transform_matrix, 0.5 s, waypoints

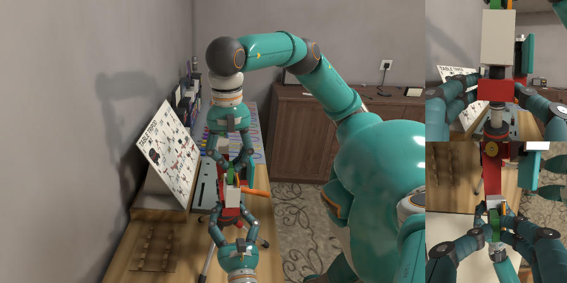R 449 117 406, -9 -2 -100, -98 -15 9, 4, tips 0 -11 144, 12 11 145, -12 10 146. L 444 121 276, 18 -92 34, -98 -19 0, 35, tips 0 27 145, 12 -26 146, -12 -25 146. Base. Camera 453 655 747, 6 -88 -47, -100 -8 1
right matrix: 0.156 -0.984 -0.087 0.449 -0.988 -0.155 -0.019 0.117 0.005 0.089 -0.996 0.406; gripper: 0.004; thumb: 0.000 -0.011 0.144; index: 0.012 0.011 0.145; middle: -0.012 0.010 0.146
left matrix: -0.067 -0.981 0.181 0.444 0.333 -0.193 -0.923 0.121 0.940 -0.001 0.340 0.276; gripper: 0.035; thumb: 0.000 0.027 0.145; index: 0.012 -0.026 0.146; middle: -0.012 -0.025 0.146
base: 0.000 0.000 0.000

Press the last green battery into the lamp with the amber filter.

right matrix: 0.156 -0.984 -0.088 0.450 -0.988 -0.155 -0.018 0.116 0.004 0.090 -0.996 0.401; gripper: 0.000; thumb: 0.000 0.019 0.125; index: 0.012 -0.013 0.133; middle: -0.012 -0.017 0.131
left matrix: -0.062 -0.980 0.187 0.445 0.331 -0.197 -0.923 0.120 0.942 0.005 0.337 0.275; gripper: 0.021; thumb: 0.000 -0.008 0.129; index: 0.012 0.002 0.135; middle: -0.012 0.004 0.133
